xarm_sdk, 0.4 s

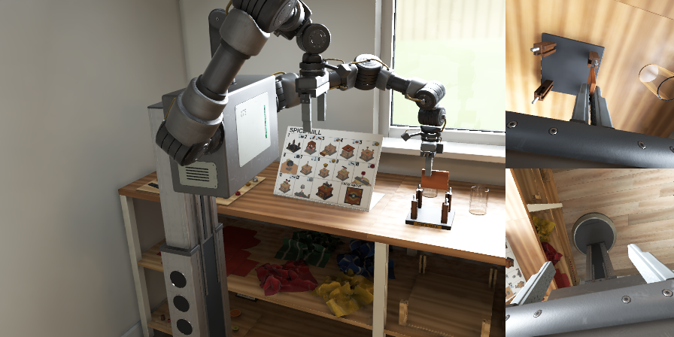R 317 -19 468, 0 0 -100, 0 -100 0, 110. L 561 534 159, 0 0 -100, 6 100 0, 5. Base. Camera 681 -1148 755, -41 85 -33, 91 42 -6
right.set_servo_cartesian([316.5, -18.7, 468.3, -180.0, 0.0, 0.0])
right.set_gripper_position(850)
left.set_servo_cartesian([560.8, 533.6, 158.6, -179.9, 0.1, 176.7])
left.set_gripper_position(38)
base.move(0.0, 0.0, 0.0)

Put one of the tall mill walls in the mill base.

right.set_servo_cartesian([316.4, -18.4, 468.3, -180.0, 0.0, 0.0])
left.set_servo_cartesian([560.8, 534.3, 149.4, -179.9, 0.2, 176.7])
left.set_gripper_position(0)
